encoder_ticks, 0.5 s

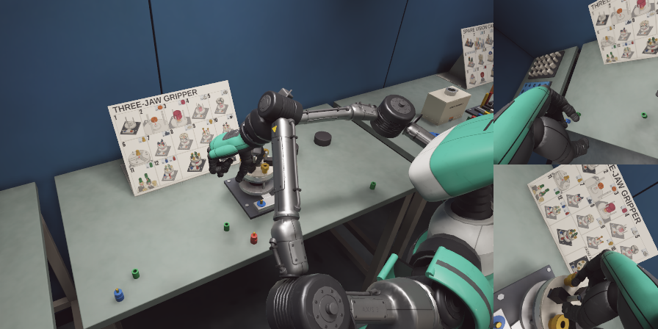R joints 123 5 -97 65 71 -81 52, 655 28 160, 5 -23 -97, 99 10 3, 15, tips 16 25 124, 16 68 126, 6 44 67, -10 41 60, -22 39 55. L joints 145 57 -91 97 85 -101 55, 523 277 323, 0 0 -100, -95 -32 0, 16, tips 15 -25 124, 15 -69 126, 6 -43 74, -10 -40 66, -22 -39 60. Torso joints 163. Base. Camera 107 734 840, 49 -61 -62, -77 -64 2
3447,2110,950,2792,2859,1131,2635,15,16,25,124,16,68,126,6,44,67,-10,41,60,-22,39,55,3693,2693,1018,3157,3014,900,2673,16,15,-25,124,15,-69,126,6,-43,74,-10,-40,66,-22,-39,60,163,0,0,2048

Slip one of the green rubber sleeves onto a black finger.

3484,2346,1001,3073,2914,1165,2541,16,15,26,124,14,69,126,6,43,73,-10,42,65,-22,40,58,3583,2734,972,3234,3003,1108,2582,16,14,-25,124,15,-69,126,6,-44,74,-10,-40,66,-21,-39,59,163,0,0,2048
